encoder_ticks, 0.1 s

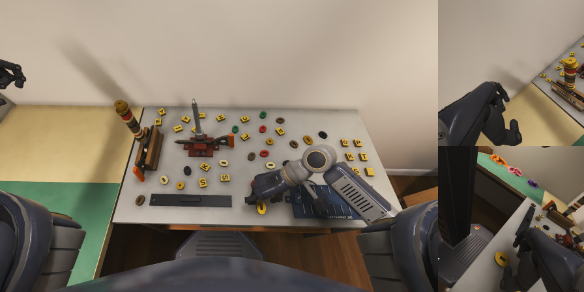R joints 88 45 -115 113 77 -81 -62, 244 -138 797, -17 -2 -98, -12 99 0, 27, tips 16 18 106, 16 77 107, 6 44 74, -10 40 66, -22 39 59. L joints 88 76 -51 83 87 -93 -18, 419 498 1083, -1 -8 -100, -98 17 0, 26, tips 16 -19 106, 17 -75 108, 6 -43 75, -10 -40 66, -22 -39 60. Torso joints 570. Base. Head 1 60. Camera 99 2 1414, 50 1 -87, 2 -100 0
3054,2557,739,3330,2923,1130,1344,27,16,18,106,16,77,107,6,44,74,-10,40,66,-22,39,59,3046,2917,1472,2997,3039,992,1841,26,16,-19,106,17,-75,108,6,-43,75,-10,-40,66,-22,-39,60,570,0,0,2048,2058,2730

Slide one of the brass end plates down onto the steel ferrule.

3045,2555,738,3322,2923,1129,1335,27,16,17,106,16,77,107,6,44,74,-10,40,66,-21,39,59,3047,2917,1472,2997,3039,992,1841,26,16,-18,106,17,-75,108,6,-43,75,-10,-41,66,-21,-39,60,570,0,0,2048,2059,2730
